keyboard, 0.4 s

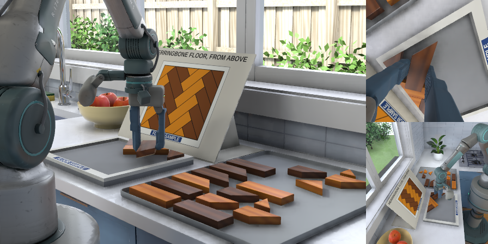R -108 327 1314, -1 100 0, -100 -1 6, 39. Base. Camera 379, 0 20 98, 100 1 0

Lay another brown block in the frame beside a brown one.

> d1 f19 x4
